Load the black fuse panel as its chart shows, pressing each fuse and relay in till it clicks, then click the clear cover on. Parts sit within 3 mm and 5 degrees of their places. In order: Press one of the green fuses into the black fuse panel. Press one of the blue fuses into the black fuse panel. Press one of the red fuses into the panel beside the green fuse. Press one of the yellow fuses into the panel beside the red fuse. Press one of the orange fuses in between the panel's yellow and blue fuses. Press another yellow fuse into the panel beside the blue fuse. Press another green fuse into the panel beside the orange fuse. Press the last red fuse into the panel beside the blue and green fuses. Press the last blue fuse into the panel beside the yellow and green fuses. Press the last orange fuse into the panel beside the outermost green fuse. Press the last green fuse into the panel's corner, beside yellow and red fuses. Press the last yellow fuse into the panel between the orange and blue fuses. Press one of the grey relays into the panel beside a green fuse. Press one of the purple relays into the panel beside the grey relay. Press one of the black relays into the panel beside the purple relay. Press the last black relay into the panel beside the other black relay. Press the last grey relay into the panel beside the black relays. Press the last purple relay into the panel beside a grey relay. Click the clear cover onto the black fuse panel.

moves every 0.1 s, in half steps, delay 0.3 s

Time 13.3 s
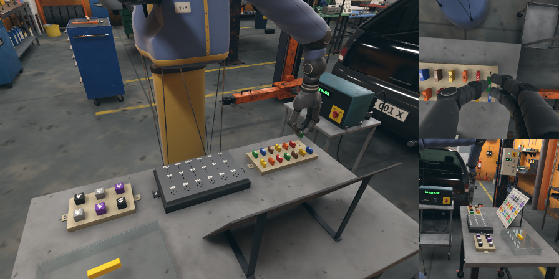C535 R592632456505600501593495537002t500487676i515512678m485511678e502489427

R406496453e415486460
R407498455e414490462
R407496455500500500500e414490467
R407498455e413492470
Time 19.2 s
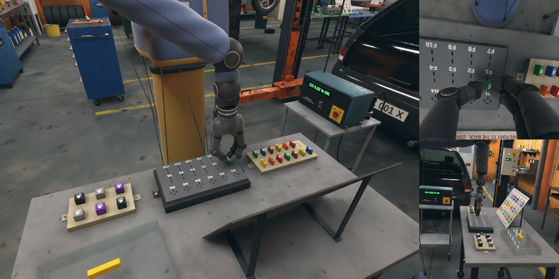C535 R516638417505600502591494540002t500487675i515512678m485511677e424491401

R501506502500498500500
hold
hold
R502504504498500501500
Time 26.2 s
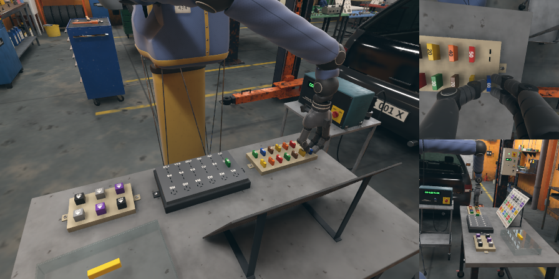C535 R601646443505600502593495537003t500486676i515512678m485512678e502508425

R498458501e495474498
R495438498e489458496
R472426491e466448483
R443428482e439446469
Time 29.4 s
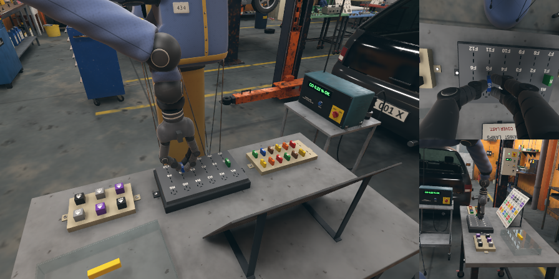C535 R477632401506600502593493537002t500487676i515512677m485512678e379493407

hold
hold
hold
R501498502
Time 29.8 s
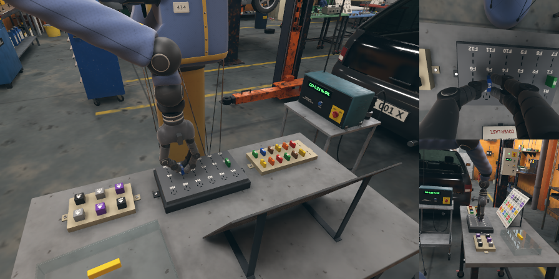C535 R477634401506600502593494537002t500487676i515512677m485512678e378497407

hold
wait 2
R500504504500504500500
R501510506500508500500
R501510506
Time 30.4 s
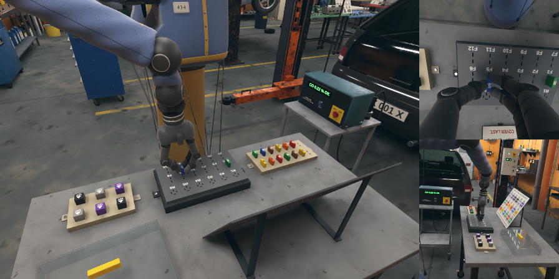C535 R477634401506600502593494537002t500487676i515512677m485512678e378497407

R502508504
R501510502
R501510502
R499508503
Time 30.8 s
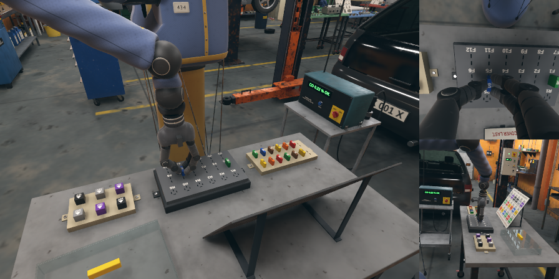C535 R477636401506600502594494534002t500487676i515512677m485512678e378499406

hold
hold
R501508502
R501506502
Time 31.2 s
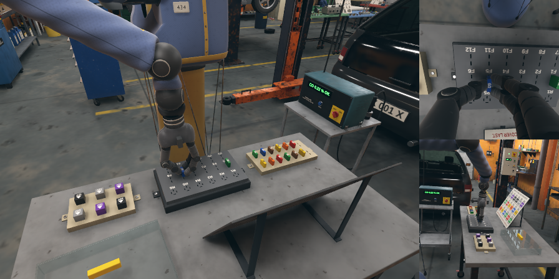C535 R477637401506600502594494534002t500487676i515512677m485512678e378500406

R499504503t500526486
R500502504
hold
R501498502500500500500
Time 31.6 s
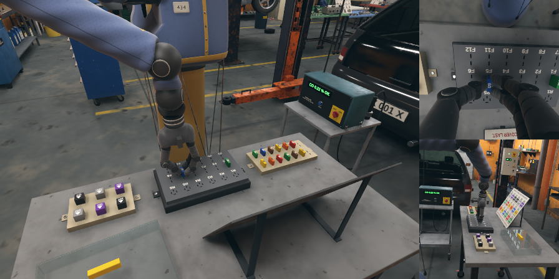C535 R477637401506600502594494534002t500487676i515512677m485512678e378500406

R500498500
R501498502
R499496503
hold
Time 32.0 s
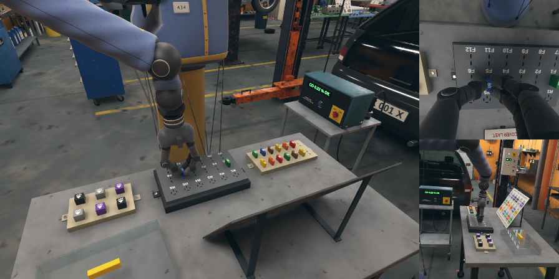C535 R477637401506600502594493534002t500487676i515512677m485512678e378500406

R500500504
R501502506
R502504504
hold
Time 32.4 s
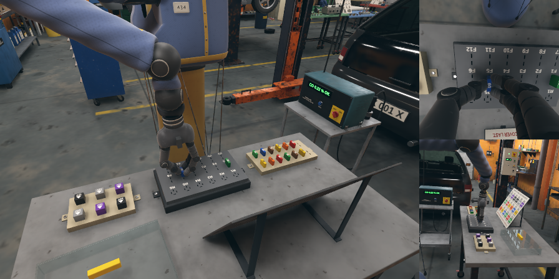C535 R477637401506600502594493534002t500487676i515512677m485512678e377500406

R501502502
R500500504
hold
R499498503
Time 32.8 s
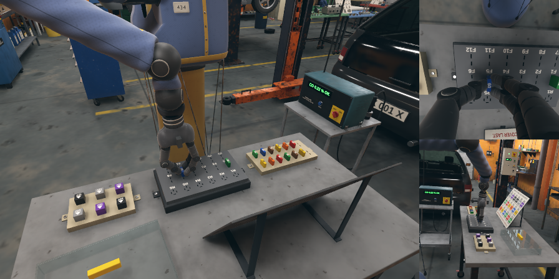C535 R477637401506600502594494534002t500487676i515512677m485512678e377500406

R502496504
R503498507
R505496506
R503494503
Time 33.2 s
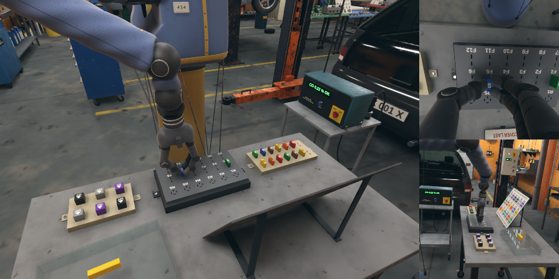C535 R477637401506600502594493534002t500487676i515512677m485512678e377500407

R503498501
R503502501
R502504504
R501502502
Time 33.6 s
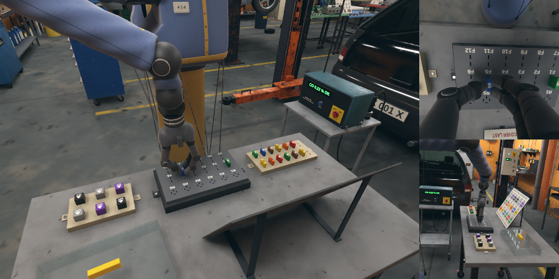C535 R477637402506600502594494534002t500487676i515512678m485512678e377500406

R501504502
hold
R502504504
R502504504
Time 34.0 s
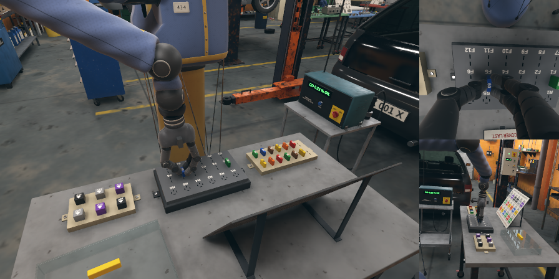C535 R477638401506600502594494534002t500487676i515512677m485512678e378500406

R502504504
R501504502501498502500
R501504502
R502504504501500502500
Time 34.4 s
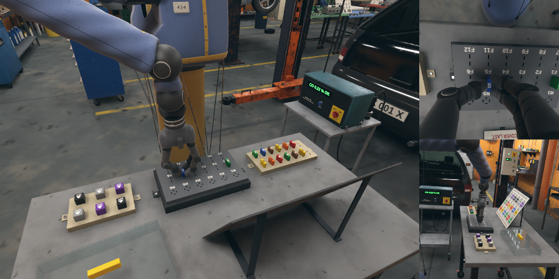C535 R477638401506600502594494534002t500487676i515512677m485512678e378501406

R502504504501500502500
R502506504503498501500
R500506504503498501500
hold
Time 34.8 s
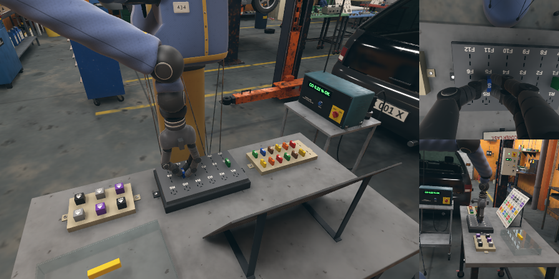C535 R478639401505600503594495535002t500487676i515512677m485512678e379501406

R500504504502500504500
R501498502500500500500
hold
hold
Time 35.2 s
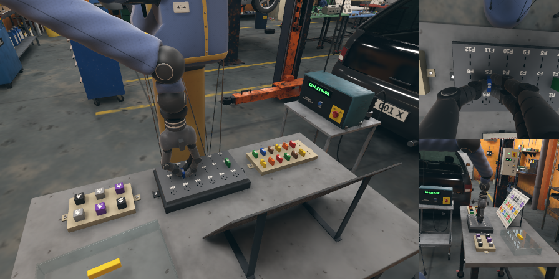C535 R478639401504600504593495536002t500487676i515512678m485512678e380501405

hold
R502498504
hold
R502502504
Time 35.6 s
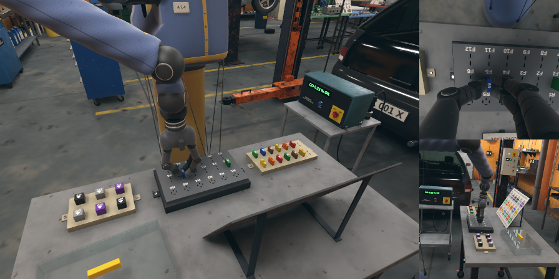C535 R478639401504600504593494536002t500487676i515512678m485512678e380501406

R502510504
R502516504
R499520503
R499518503
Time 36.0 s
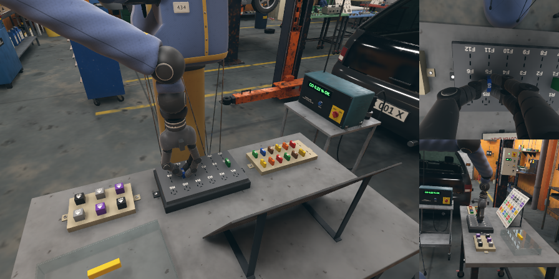C535 R478639401504600504593495536002t500487676i515512677m485512678e380501405

R502512504t500527486m500477490
hold
hold
R501506502t500517492i500487494m500486494
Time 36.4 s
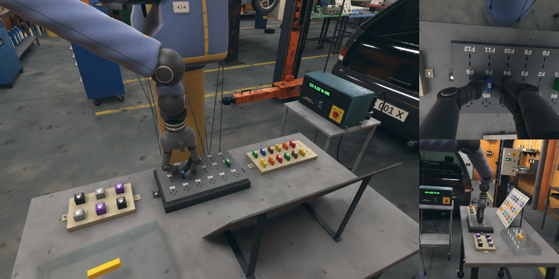C535 R478640401504600504593494536002t500487675i515512677m485512678e380502405

R501500502t500503499i500497499m500497499
R502498504t500499500i500501500m500501500
R502498504t500498500i500502500m500502500
R502496504t500497500i500503500m500503500
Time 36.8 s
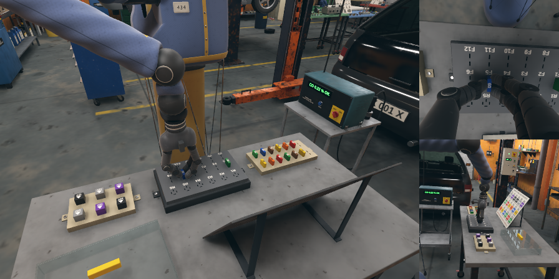C535 R478640401504600504593495536003t500487675i515512678m485512678e380502405

R502492504t500497500i500504500m500503500
R502480504i500503500m500503500
R504470505t500500499i500501500m500501500
R516462510t500501500e504478500
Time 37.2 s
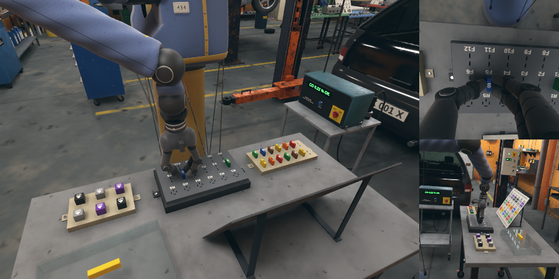C535 R478640401504600504593495536009t500483676i515515678m485515678e380502405

R533458518t500500501
R563468531t500499501
R586484544e578498479
R597496548e591502478
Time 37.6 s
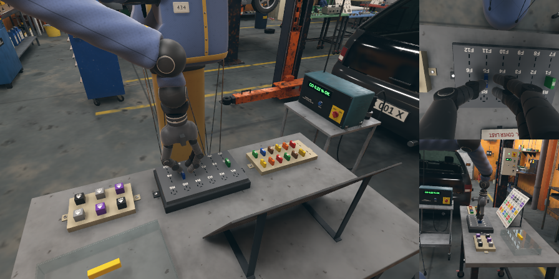C535 R480634402505600504593494536012t500483676i515517678m485517678e380499406

R597498548e593506481
R598498550e594510485
R595496549497498499500e592510489
R595496549e591510491
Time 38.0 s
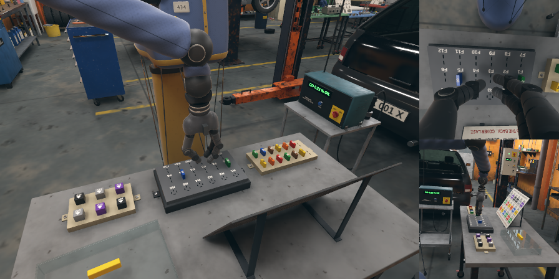C535 R497631411504600504593495536013t500482677i515517678m485517678e395497402

R598498550e597510495
R595500549e594512498
R595498549e591512502
R595496549499500498500e591510506
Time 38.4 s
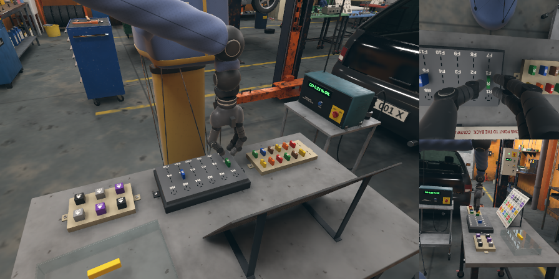C535 R517631421504600503593495536013t500482677i515517678m485517678e417498400

R595498549e595510511
R597498548
R598498550
R595500549
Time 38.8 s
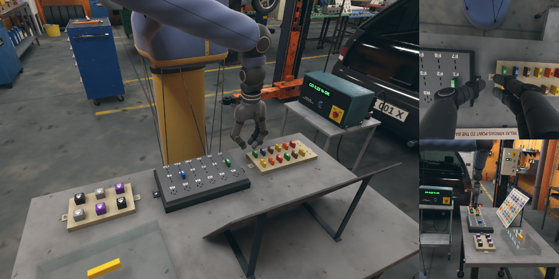C535 R538631430504600503593495537013t500482677i515517678m485517678e438499401

R595498549e593510525
R597496548497498499500i500501500e595508529
R594498547e592510532
R590502547499500498500e587514535
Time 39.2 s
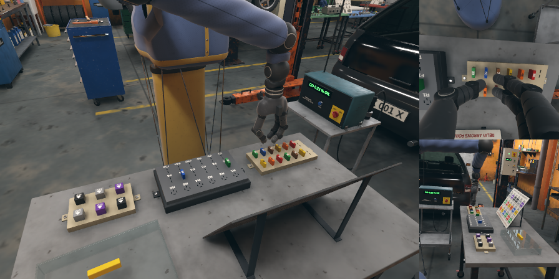C535 R558631441504600503593495537013t500482677i515517678m485517678e459502405

R581508542e578518535
R566514533
R549522526
R527524516
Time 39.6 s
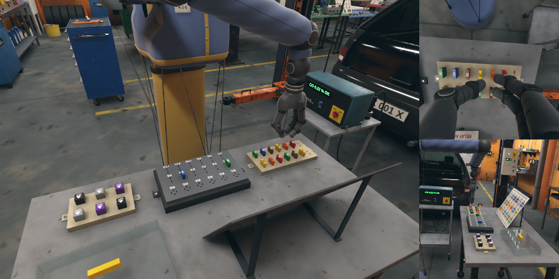C535 R578632450504600502593496537013t500482677i515518678m485517678e480504412

R510522508
R502516504
R501510502
hold
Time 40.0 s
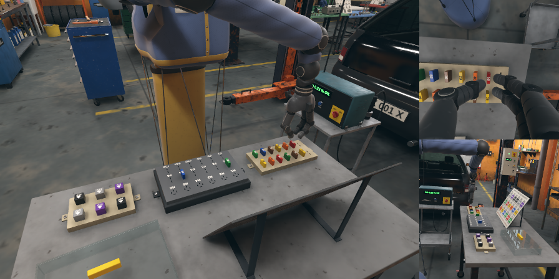C535 R587637454504600502593495537013t500482677i515518678m485517678e490508417

hold
hold
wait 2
R500508500
R500516500
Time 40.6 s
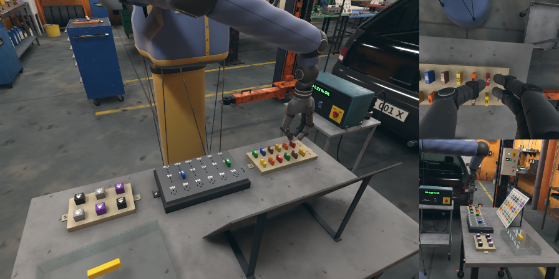C535 R587639454505600502593495537013t500482677i515518678m485517678e490510417

R500522500
R501526502
R499524503
R500516504t500504500i500496500m500496500
R501508502t500505500m500495500e505504502
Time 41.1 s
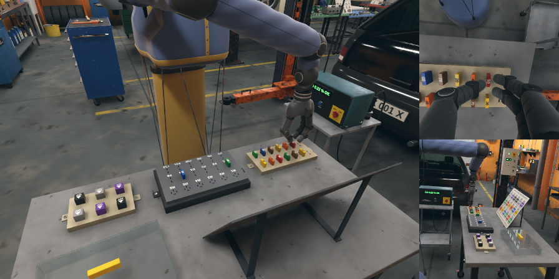C535 R587642454505600502593495537013t500482677i515518678m485517678e491512417

Rt500505500i500496500m500495500
Rt500501500i500495500m500495500
Rt500506497i500496498m500495498
Rt500517492i500488495m500488494
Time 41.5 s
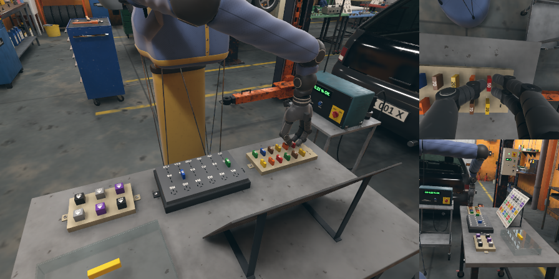C535 R587646454505600502593495537008t500485677i515515678m485514678e491515418

Rt500527486i500481491m500481490
Rt500528484i500479490m500479489
R499490503t500527485m500478490
R499480503i500478490
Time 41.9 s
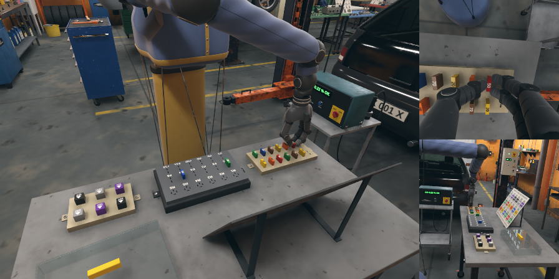C535 R587646454505600502593495537004t500486676i515513678m485512678e491515418

R501460502
R496442502
R476430491
R452430476e447448476
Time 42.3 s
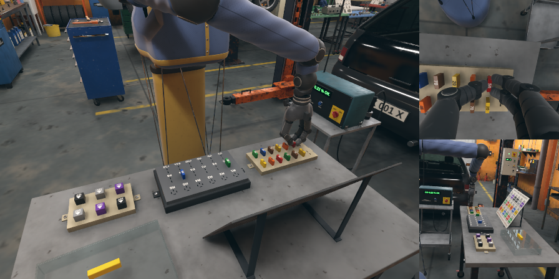C535 R587644454505600502593495537002t500488676i515513677m485512678e491514418

R426446464e422456465
R410472458e410474462
R407490455e409490465
R404496454e406494468
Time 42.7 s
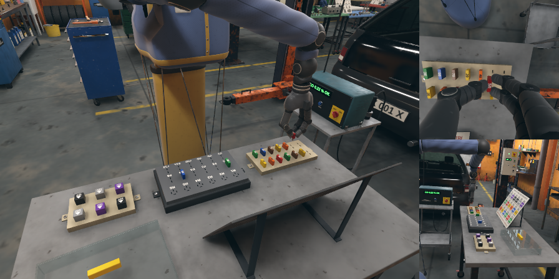C535 R582631451505600501593495537002t500488676i515513677m485512678e484504414

R407498455e402494470
R407500455500500500500e402496475
R407498455e402492479
R407498455
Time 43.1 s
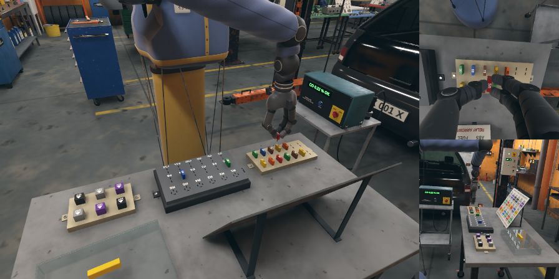C535 R562628441506600502593494537002t500488676i515513677m485512678e464500407

R407498455
R406498453e398496490
R407498455e403496494
R409496456e400494498
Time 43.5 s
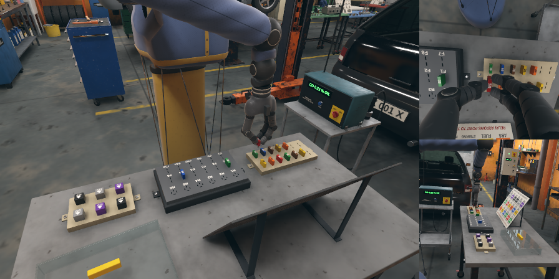C535 R542628431506600502593494537002t500488676i515513677m485512678e443498402

R413500459e406498502
R421504462e411500504
R437510469e434504504
R455518479
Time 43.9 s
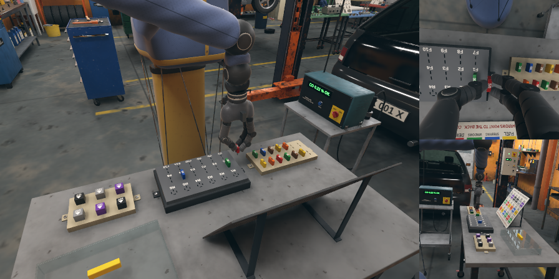C535 R522628421506600502593494537002t500488676i515513677m485512678e421497400

R477522489
R493522499
R502516504
R502508504
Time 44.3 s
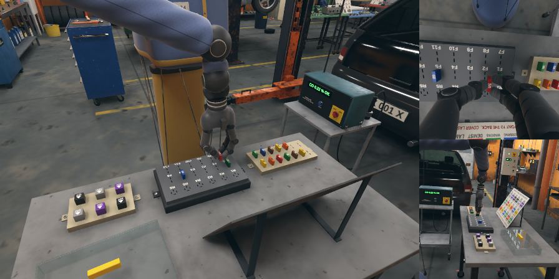C535 R507630413506600502593494537002t500488676i515513677m485512678e406497401

R502502504
hold
hold
hold
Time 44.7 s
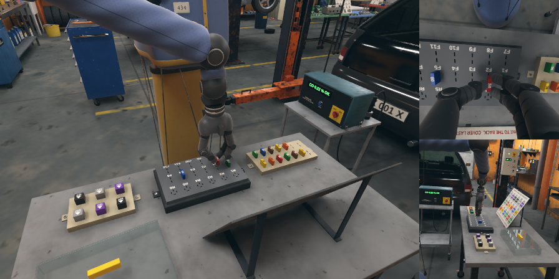C535 R506634413506600502593494537002t500488676i515513677m485512678e406500400

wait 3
R501502502500498500500
R500506504500494500500
R500508504
R502508504
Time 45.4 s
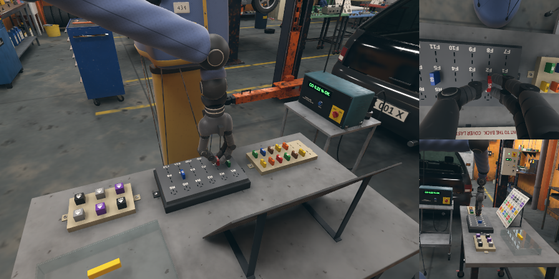C535 R506635413506600502593494537002t500488676i515513677m485512678e406500400

R501510502
R501510502
R501506502
hold
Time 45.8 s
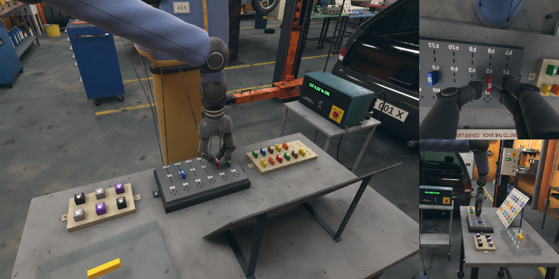C535 R506637413506600502592494539002t500488676i515513677m485512678e407502400

hold
R500510504
R500516504
R501520502
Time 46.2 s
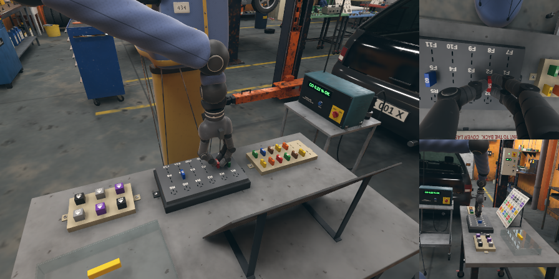C535 R506638413506600502592494540002t500488676i515513677m485512678e407503400

R501520502
R500518504
hold
hold
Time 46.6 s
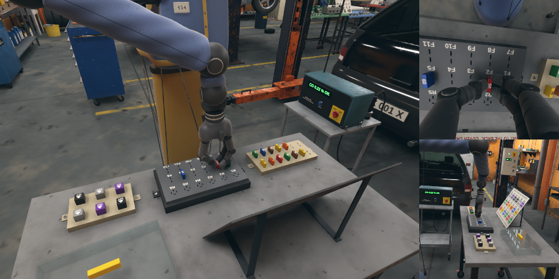C535 R507640413506600502592494540002t500488675i515513677m485512678e407504400

R500506504t500514494i500489496m500488496e497500499
R500500504t500501500i500499500m500499500
R500500504t500499500i500501500m500501500
R500498504t500498500i500502500m500502500
R500496504t500497499i500503499m500503499
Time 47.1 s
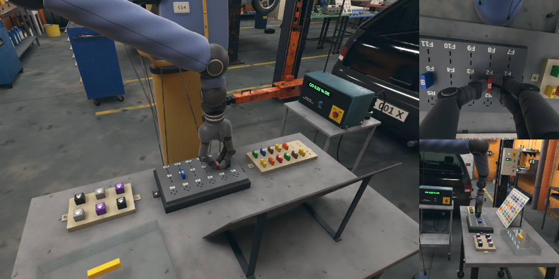C535 R507640413506600502592494540002t500487675i515513677m485512678e407504400

R500492504i500503499m500503499
R499480503t500498500i500502500
R503470503t500500501i500500501
R519462507t500499501m500501501
